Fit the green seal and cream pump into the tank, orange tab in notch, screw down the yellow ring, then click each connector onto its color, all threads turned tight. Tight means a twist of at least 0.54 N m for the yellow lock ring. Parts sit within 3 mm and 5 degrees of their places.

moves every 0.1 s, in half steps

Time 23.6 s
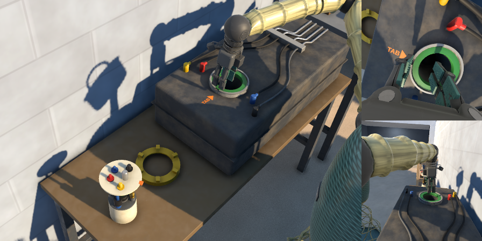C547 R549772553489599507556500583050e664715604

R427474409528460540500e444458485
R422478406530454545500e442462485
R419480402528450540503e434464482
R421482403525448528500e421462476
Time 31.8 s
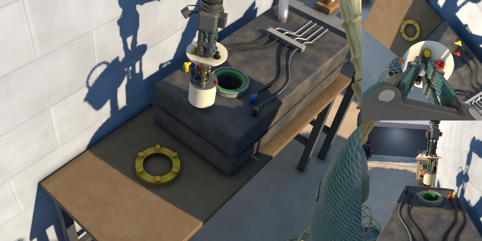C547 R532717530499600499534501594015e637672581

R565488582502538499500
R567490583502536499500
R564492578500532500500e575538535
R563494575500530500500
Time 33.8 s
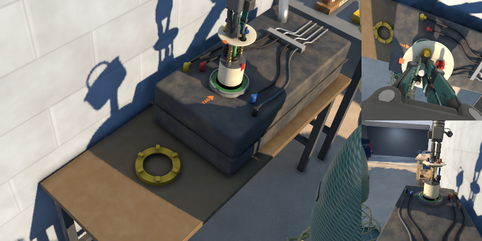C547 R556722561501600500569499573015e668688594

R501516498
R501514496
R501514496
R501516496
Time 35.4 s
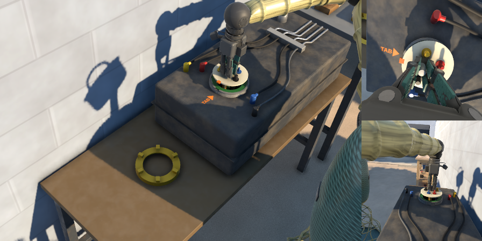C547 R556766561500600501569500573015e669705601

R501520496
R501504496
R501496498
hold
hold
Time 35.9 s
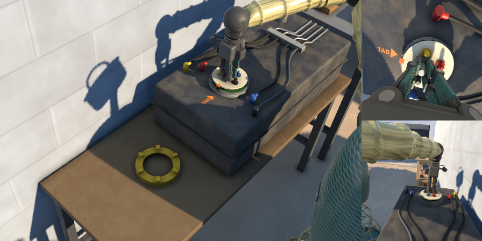C547 R556770561501600500569499573015e668706601

hold
hold
hold
R501492496
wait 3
R501496498
R501500496
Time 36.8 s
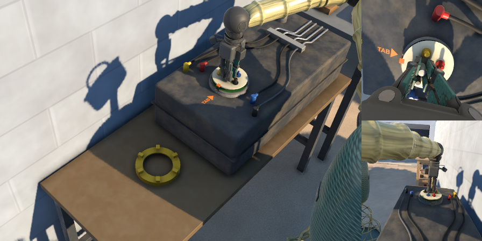C547 R556770561501600500569499573015e668706601

R501504496
R499508498
R499510498
R501510498
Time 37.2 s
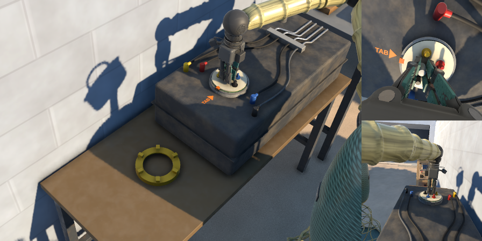C547 R556773560500600500569499573015e668706602

R502504499
R502502499
R501502498
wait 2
R501506498500500500517
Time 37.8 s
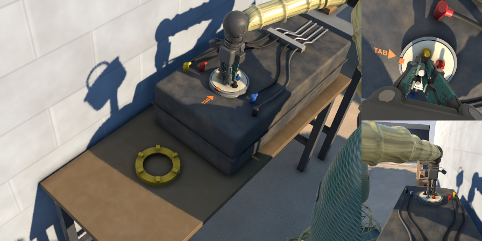C547 R556774560500600501569499573015e668707602

R501504498
R501498498
R501486498
R501468498
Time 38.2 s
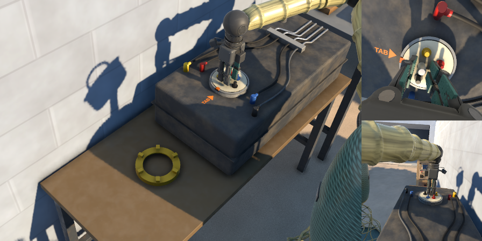C547 R556773560500600500569499573032e668706602

R499452498500500500508
R487446488501492502500
R472450475507482506507
R451466454512472516500
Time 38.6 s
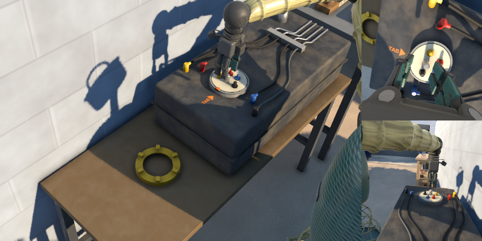C547 R553763558498600502564500577049e666701600

R432484436519462527507
R418502425528454538500e448470486
R411516419531448543505
R410528417532442541500
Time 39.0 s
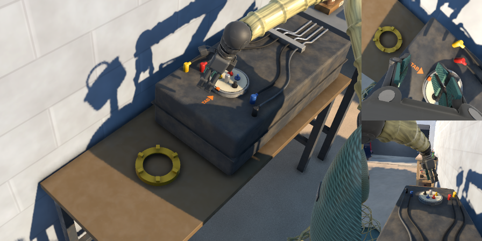C547 R533763540466592517530493595062e654693596

R413538420530442532505
R417546421526440518500
R421554422524440505505
R424562425524440497500
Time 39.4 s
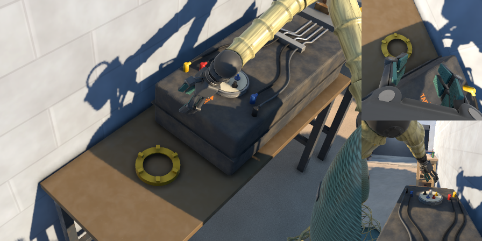C547 R515773523450585516488475596073e634688590

R428570428522440490505e389500460
R432578434517442478500e384508457
R439586440513442464506e378514449
R446594444506444452500e376530446
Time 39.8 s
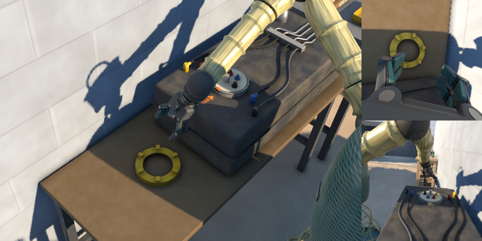C547 R501791509464593507443472577085e608689579

R456598451502448446504e378554449
R467602463500452450500e389572458
R476604474498458460500
R486594483497468474500
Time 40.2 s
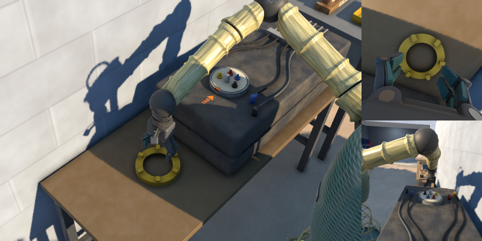C547 R494814502498600500415498553090e584703569

R496574493499480489500
R501544498501490498500
R501522498499496502503
R500508500499500502500
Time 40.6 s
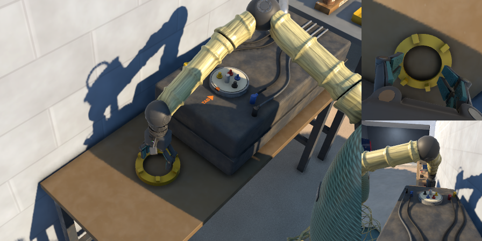C547 R494823501500600500412500547092e578711568

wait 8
R500500500
hold
hold
R501504504
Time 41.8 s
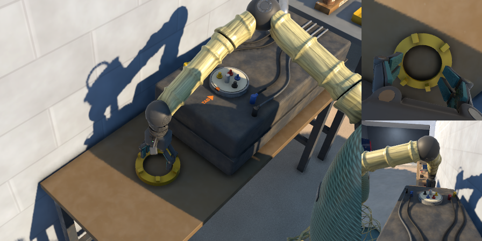C547 R494823502500600500412500547093e578711568

R500508506
R500516506500502500500
R500524506
R499528504
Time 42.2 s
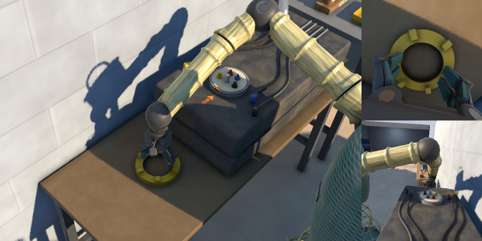C547 R494827503500600500412500548093e578712568

R500526500
R501520498
R500512500500500500505
R500508500
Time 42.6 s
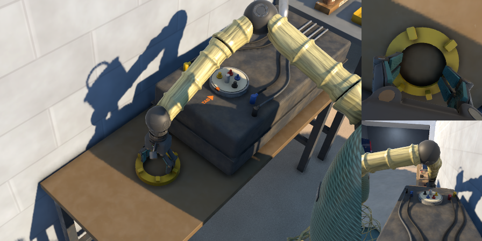C547 R494831503500600500412500548097e577715568

R500506500500500500511
R500508500
R500508500
hold
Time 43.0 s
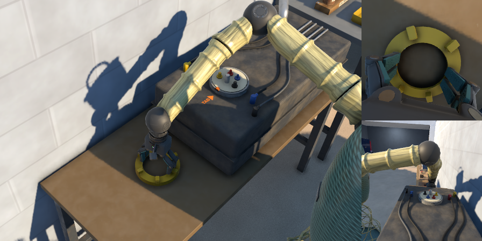C547 R494832503500600500412500548103e576716568

R501502498
R501496498
R500486500
R500468500
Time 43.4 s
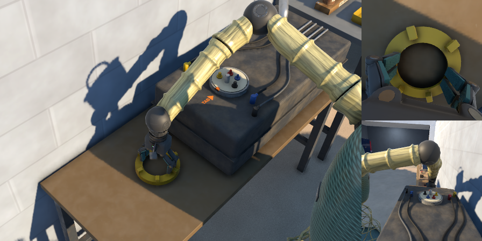C547 R494831503500600500412500548103e577715568

R500456500
R499462498
R501478498
hold
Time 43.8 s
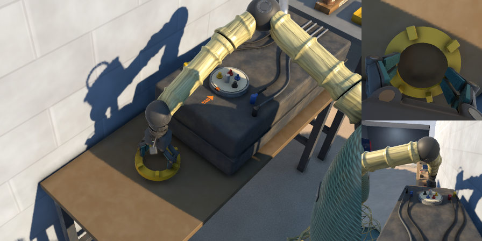C547 R494824503500600500412500548103e579711568

hold
hold
R498492499
R500482500
R500458500
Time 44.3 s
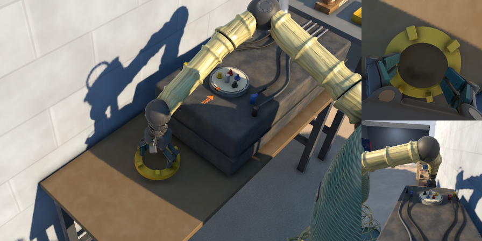C547 R494822503500600500412500548103e579711569

R500432500
R501410498
R501396498502498501500
R501390502502490509500
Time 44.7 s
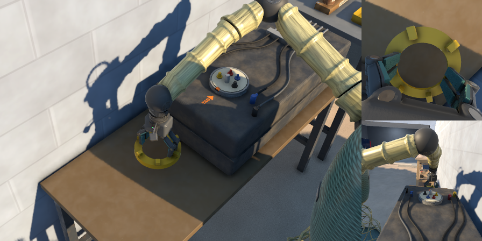C547 R494804503500600500412500547103e584702569

R504390507505480518500
R514388515509472532500
R522388523514468544500
R533392535520466550500
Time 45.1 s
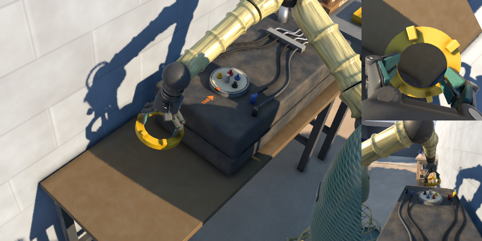C547 R497780507476597505407476529103e601689575

R544400542525464547500
R555412552530462532500
R565424561532464518500
R572440567530466503500e609506541
